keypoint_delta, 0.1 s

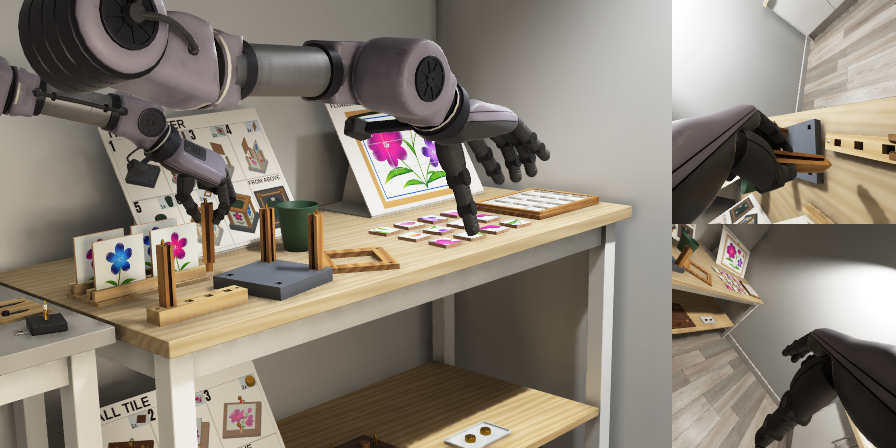R 167 221 1151, 35 92 18, 45 -33 83, 96, tips 15 -12 123, 26 105 124, 5 106 125, -16 106 122, -40 102 103. L -224 345 1708, -2 89 45, -100 1 -5, 14, tips 15 -32 124, 22 -61 125, 5 -61 125, -12 -43 56, -28 -40 50. Base. Camera 494, -1 21 98, 100 3 0

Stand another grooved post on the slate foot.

R500500500500500500500500500t500500500i500500500m500500500r500500500l500500500 L530503535481500490452500500t504471487i499517493m500516492r500500500l500501501
